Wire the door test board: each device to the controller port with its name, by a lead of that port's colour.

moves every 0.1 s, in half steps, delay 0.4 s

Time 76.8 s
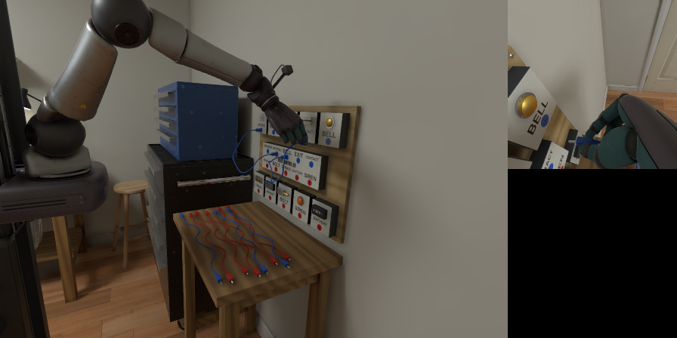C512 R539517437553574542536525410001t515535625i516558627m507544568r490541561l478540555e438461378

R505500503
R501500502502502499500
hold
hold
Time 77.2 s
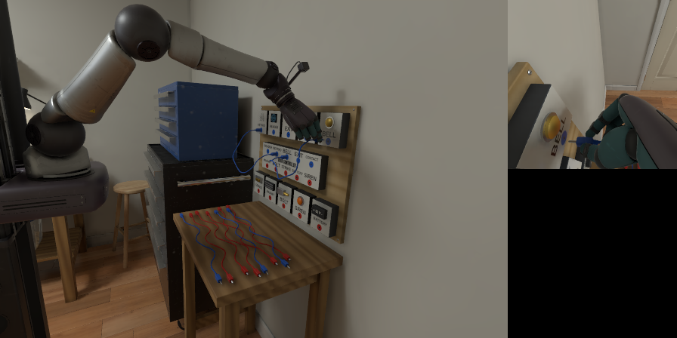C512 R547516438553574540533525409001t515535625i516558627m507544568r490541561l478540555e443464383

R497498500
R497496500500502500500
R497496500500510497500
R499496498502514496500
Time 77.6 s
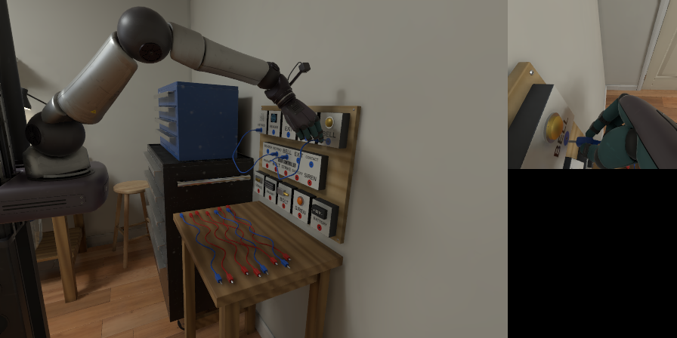C512 R547517438554574540533526409001t515535625i516558627m507544568r490541561l478540555e443465383

R501500502502512496500
R504504502
R506508500
R508510501
R508504503
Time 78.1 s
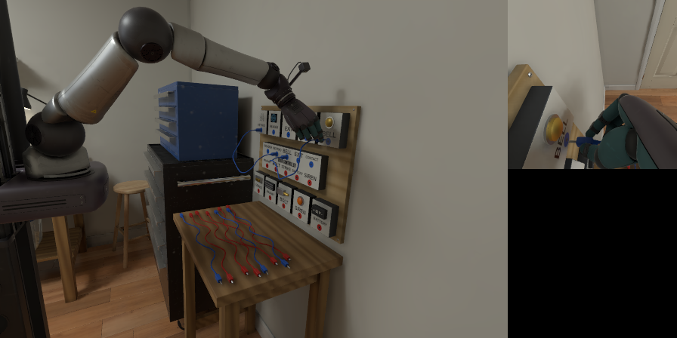C512 R547516438557573538529526408001t515535625i516558627m507544568r490541561l478540555e443464385

R508500503
hold
R501498502
Rt501509498i501490497
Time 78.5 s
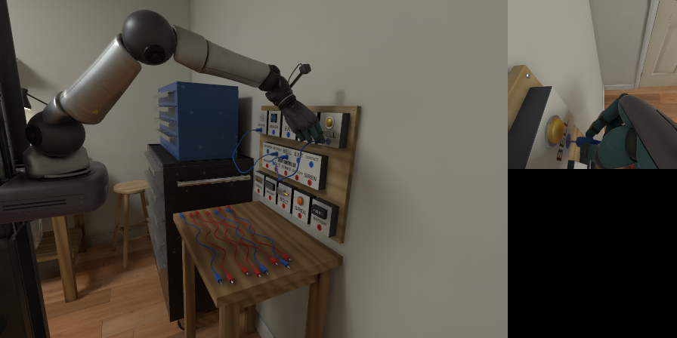C512 R549518439558573537527526407001t515535625i516558627m507544568r490541561l478540555e445466386

Rt502510497i502489496m500500499r500500499
Rt502511497i502488496r500501498l500501499
Rt502512496i502487495m500500498l500501498
R501498504t503519493i504480492
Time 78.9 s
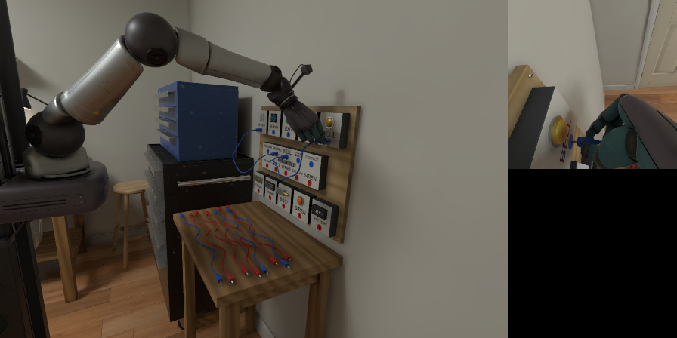C512 R550518439558573537527526407001t514535625i516558627m507544568r490541561l478540555e445466386

R505498509t504528488i505472487m500500498r500500498
R508496512i505471487m500500498l501500499
R509498516i503471486r499501498l500500498
R510498518t506526489m500501498
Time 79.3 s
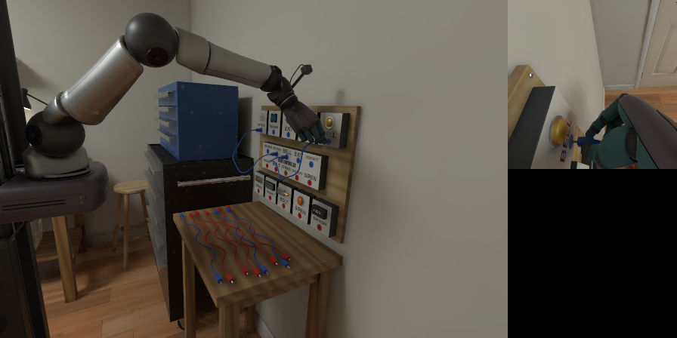C512 R550518439558573537527526407000t514536625i516558626m507544566r490542559l478541553e445466387

R511500519
R513498518
R514498520
R513500518
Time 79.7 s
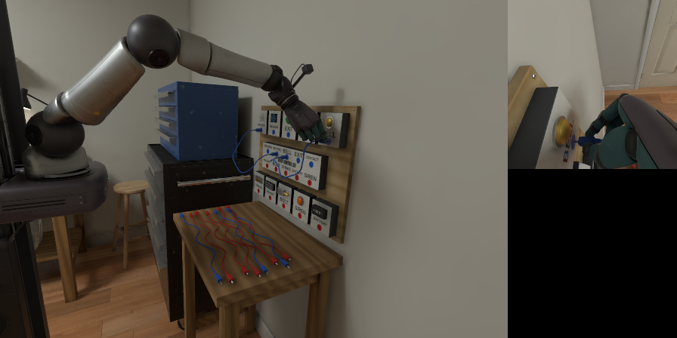C512 R551517440558573536526526407000t513538624i516558626m507544564r490543557l478541552e446467388

R511500516
Rt507525489r500500499l501501500
hold
hold
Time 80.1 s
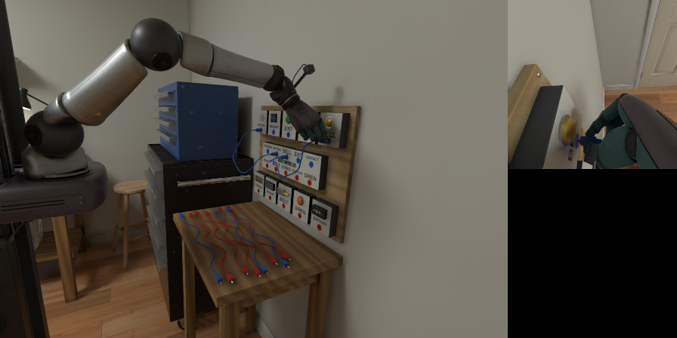C512 R552517441558573536526525407000t511539624i516559627m507545563r489543557l478541551e447468390

hold
hold
hold
hold
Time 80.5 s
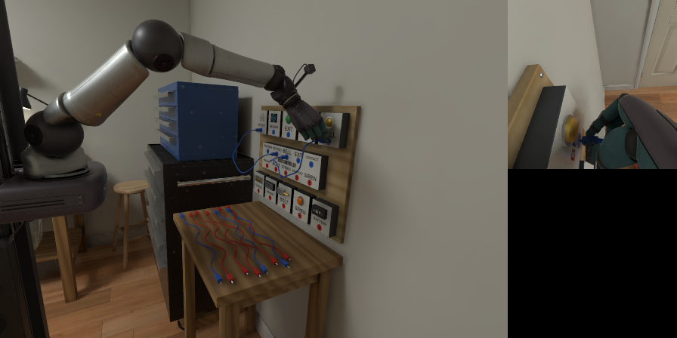C512 R552517441558573536526525407000t508540623i515559627m507545563r490543556l478542551e447468390

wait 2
R502502509500498500500
R500500506500500500500
R498500504
R500500506
R502500509t510524490
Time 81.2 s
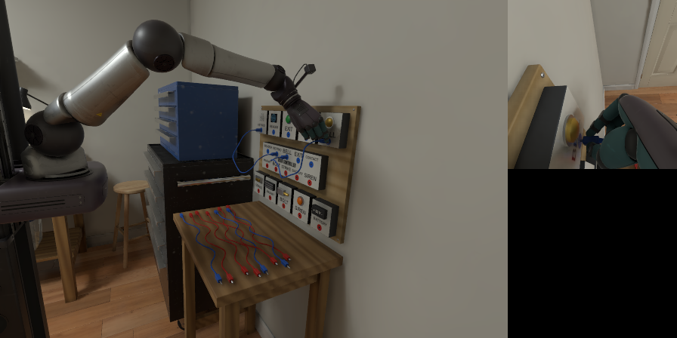C512 R552517441558573536526525407000t508540623i515559627m507545563r490543556l478542551e448468390

R506500513
R509500516
R511500519
R515500521
R517500523
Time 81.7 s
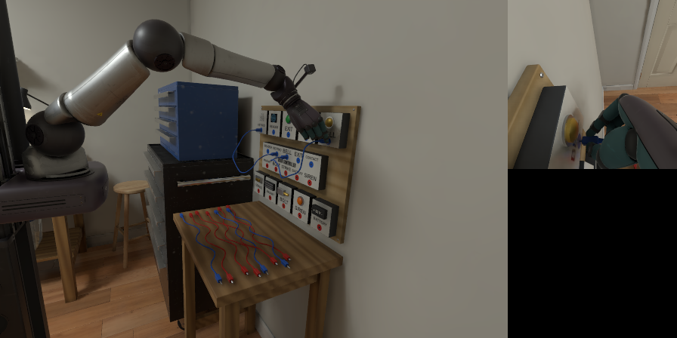C512 R552517441558573535525525406000t508540623i515559627m507545563r490543556l478542551e447468391

R517498523
hold
R513502521
R511508519
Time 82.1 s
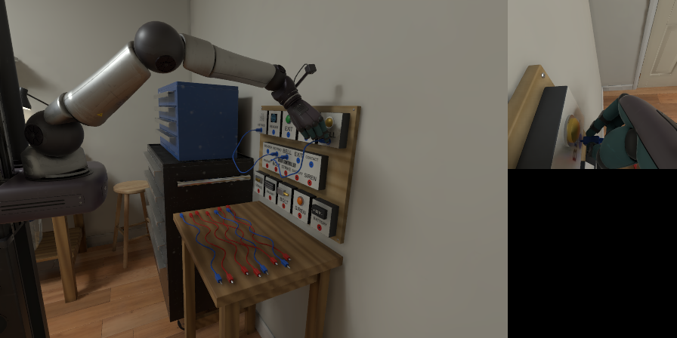C512 R553517441558574535524525406000t506541623i515559627m507545563r490543556l478542551e448469392

hold
hold
hold
hold
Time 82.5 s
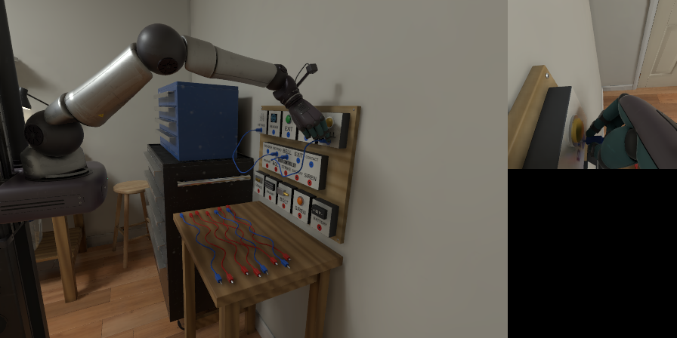C512 R553516442558574534524525406000t504542622i515560627m507545563r490543556l478542551e449469393

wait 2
R505506509502498499500t507511497i503484495
R500504500500498500500t500499500i500499500
R495506494502494499500t500498500i500502500
R488508492500488497500t500496500i499504499
R481506487502482496500t504490501i499507499m500500502r500499502l500499501
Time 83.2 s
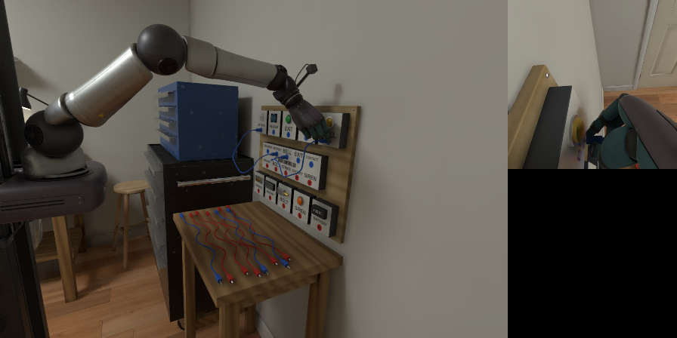C512 R554516442558574534524524406000t504542622i516560627m507545563r490543556l478542551e449469393

R476504484503480495500t509488502i499506498m500498507r500500504l501497503
R477502483503480495500t509492502i499503499m500499504r500499505l500499504
R479506484503480495500t507497501i500499499m499499507r501497505l500499503
R480506486502480496500i500498500m499500505r500497504l500499506
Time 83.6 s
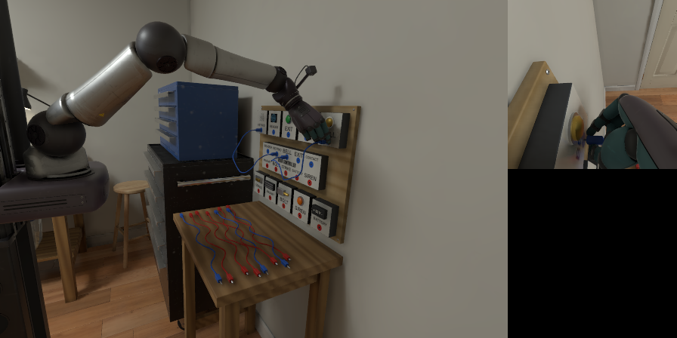C512 R553518442557573537529524408002t504537622i515564626m507545563r490543556l478542551e447468389

R478506487502480496500t502500500r500498503
R484502490i500498500r500501503
R489500493502492499500m500500502r500500502
Rt501500500r500500502
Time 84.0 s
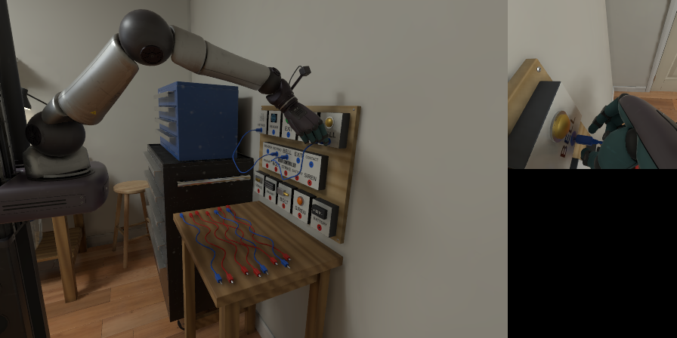C512 R549519439555571545540525412011t513529624i515567625m506544571r490540562l478540556e443465381

R497500500r500500501
hold
hold
Rt500503500i500496500
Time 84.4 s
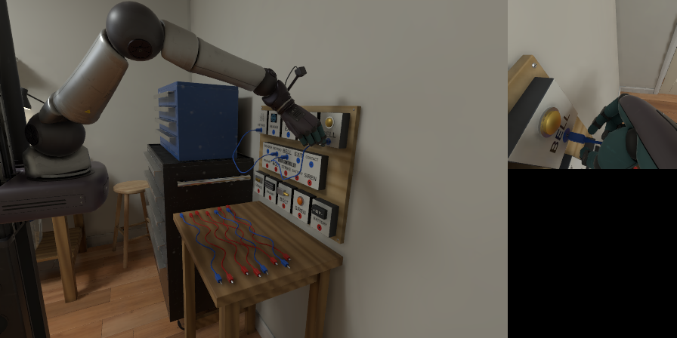C512 R548519438553570548546525414010t514529624i515565625m506543573r490540565l478539559e441465378

hold
R499500498i500496500
Rt500503500i500495500
hold
Rt500503500i500495500
Rt500503500i501495500
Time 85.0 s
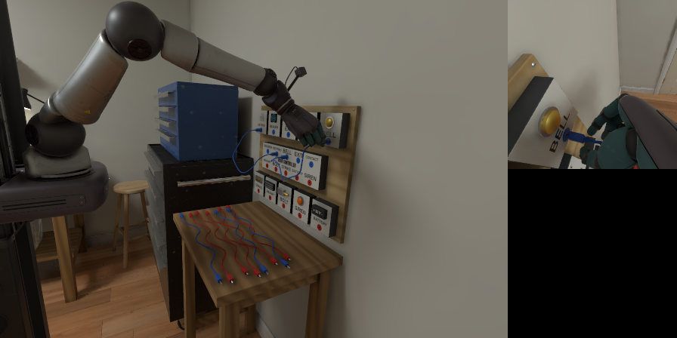C512 R548519438553570549546525415006t515532624i515562625m506543574r490540566l478539559e441465377

Ri501495500
R498496501t500503501i500499500
R501496504t500502500i500496499
R504496507t501506498i501492497m500500498r500500498l501501499
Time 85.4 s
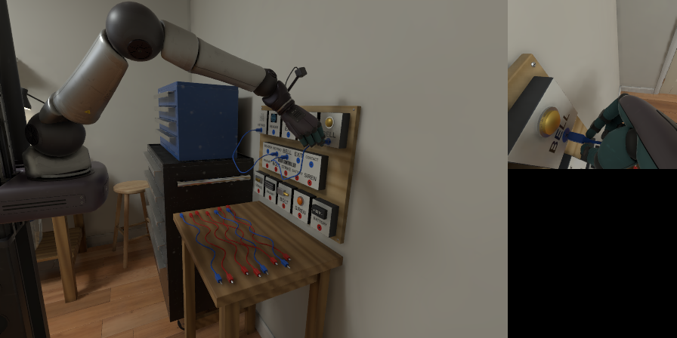C512 R548520438553570549546525415001t515535624i516557626m506544574r490540566l478539559e441465377

R506496510m500500497r500500497l501501498
R508496512t501507498i502489497m500500497
R510494518m500500497r500501498l500500498
R511496519
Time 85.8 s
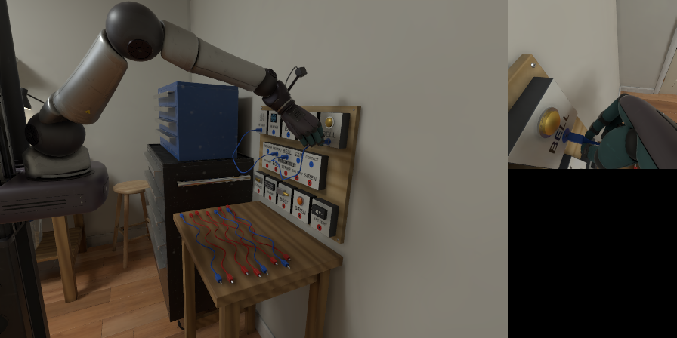C512 R548519438553570548546525415000t514536625i516556626m506544574r490540566l478539559e441465378

R514496522t503509498i502488496r500501499
R513498521t505510497i502486495m500500499r500500499l500500499
R515498521t506510497i502484494m500500499r500500498
R514500520t507511497i503483494m500500498l500501498
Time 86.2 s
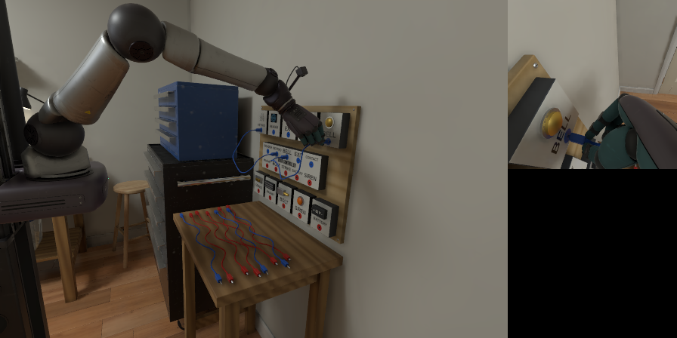C512 R549519439553570548545525414000t512536624i516556627m506544570r490541563l479540557e442466379

Rt508512497i503481493
hold
Rt510514496i504479492m500500499r500501499l500500499
hold
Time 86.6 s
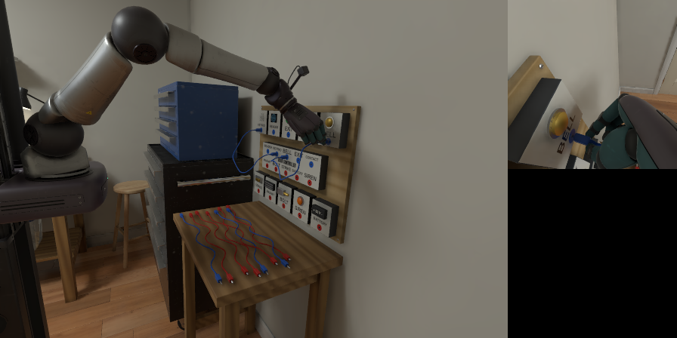C512 R550518440553570548545525414000t507538623i516558627m506544569r490541561l479540556e443466380

Rt510516495i504477491m500500498r500501498l500500499
R505502512t511513497i500479492m500500499r500500499
R500502503500500500500t511504499i498489495m500500503r500500502l501500502
R495504497t511494502i497502498m500500506r500499505l501498503
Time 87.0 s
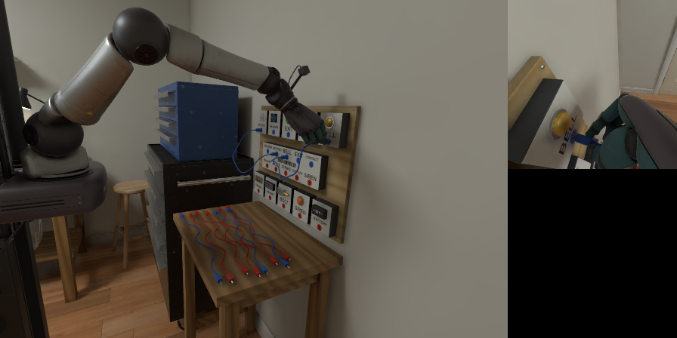C512 R550518440553570548545525414000t506538623i518557627m506544567r490541560l478540554e444466381

R492504497t510491502i494509499m500500507r500499504l501498504
R488504495502498499500t511491502i496510499m500500505e494500484
R484504490t506494501i497508499r500500502l500500502e492500481
R484500490t501498500i498503499
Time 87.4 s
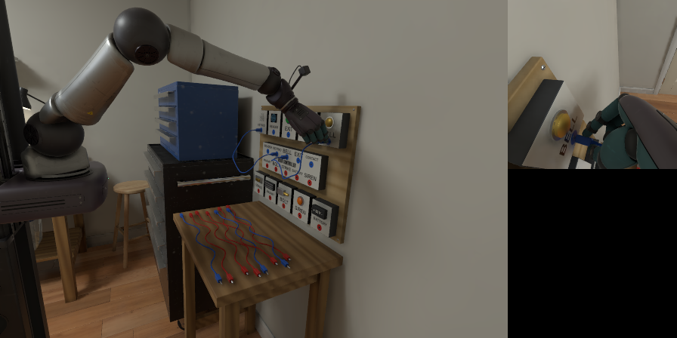C512 R550518439553570547545525414000t505537623i520556627m506544568r490542560l479540555e443466380

Rt499500500i499500500r500500502l500500501
Ri500499501l500500501
hold
Ri500499500
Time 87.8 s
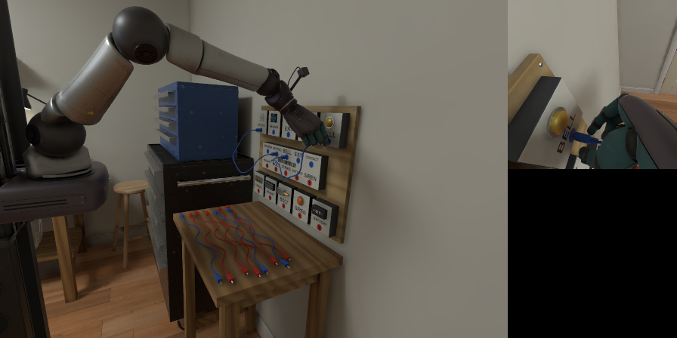C512 R549519439553570548546525414011t517528625i515566625m506544574r490541564l479539558e442466378

hold
Rt500506500i501494500
R496498498
R496498498502498499500
Rt500505500i501494500
R496498498t499505500i500494500
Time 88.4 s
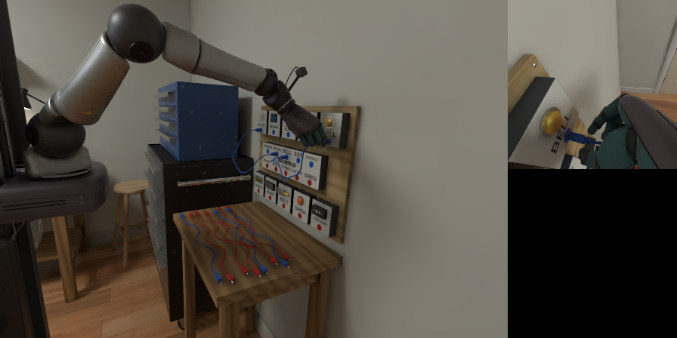C512 R548519438553570548545525414010t515529625i515565625m506544574r490541566l479539559e442466377

Rt499505500i500494500
Rt500501499i500497499
Rt501508497i502491496m500500499r500500499l500501499
Rt501513495i502486494m500500497r500500497l501500497
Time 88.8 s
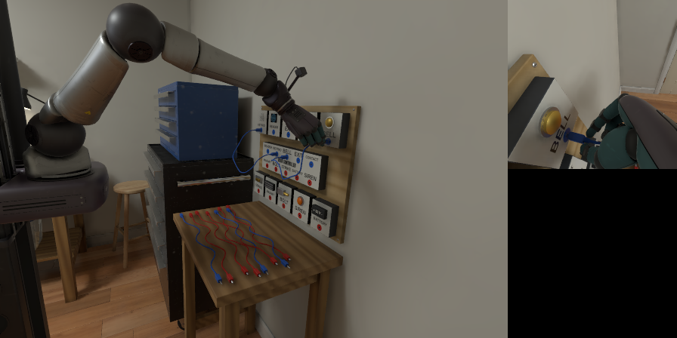C512 R548519438553569549546525415001t515535625i516558626m506544574r490541566l479539559e441465377

R498498501t501515495i502485494
R500496503m500500497r499500497l501501497
R502496506m500500497r499500497l501501497
R505496509t502515495i503485494m500500497
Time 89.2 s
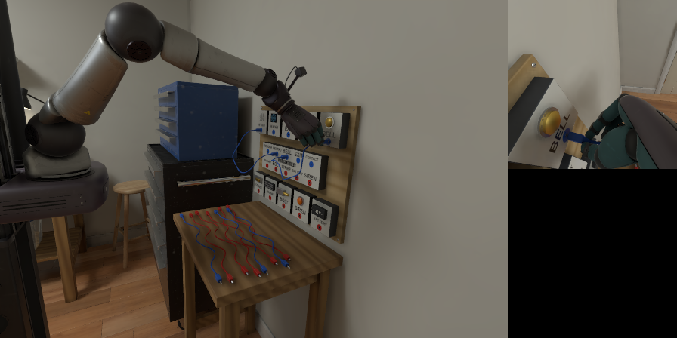C512 R548519438553569549546525415000t515537624i516555625m506544574r490541565l479539559e441465377

R509496513t502517494i503482493m500500497r500500497l500500498
R511496516t503519492i504480491m500500497r500501497l500500498
R514496520t503521491i504477490m500500497l500500498
R517496523t504522490i505476488m500500497r500501497l500501498
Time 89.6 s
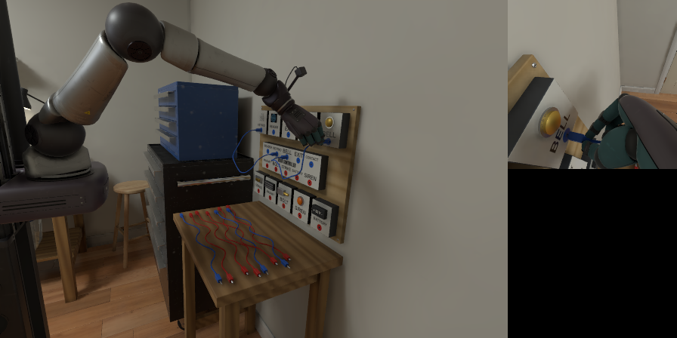C512 R548519438553569549546525415000t515539624i516555625m506544570r490541561l479540555e441466377

R518496524m500500497r500501498
R522496526500498497500m500500497
hold
hold
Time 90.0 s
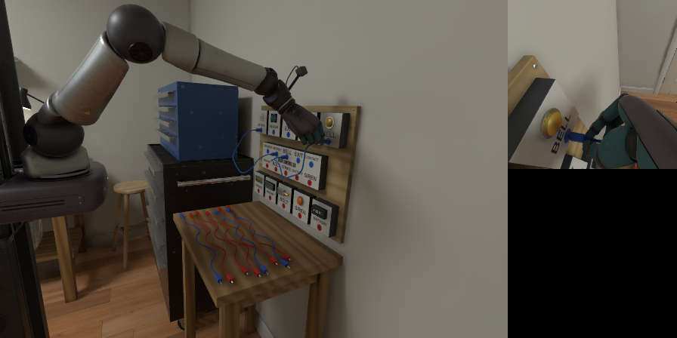C512 R548519438553570548545525414000t514540624i516555626m506544566r490541558l479540552e442466378

hold
hold
R515496521
hold
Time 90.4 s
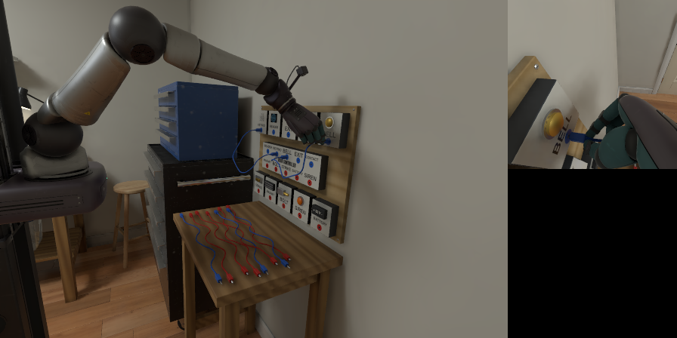C512 R549519439553570548545525414000t513541623i516556625m506544563r490542557l478541551e443467380

R510496515t504518492i504478490m500501500r500501500l500501500
R501498504502498499500t503506497i502490496m500500504r500500503l500500502
R490498495500500500500t502493500i500504499m500499509r500499504l501498506
R475496487t501489501i499509500m500500507r500498508l501498507
R455498475499504498500t501488501i499510500m500500504
